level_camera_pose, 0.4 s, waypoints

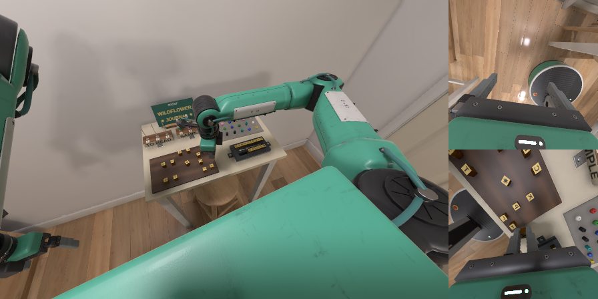R -50 485 341, 0 100 1, 6 -1 100, 13. L -502 529 15, 0 100 0, 91 0 41, 110. Base. Head -24 53. Camera 561, 0 80 60, 100 0 0
R488621335500600501506499600013 L374632254500600500591500541110 B500500500 E500500

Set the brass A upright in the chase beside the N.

R513622344501600500477500597000
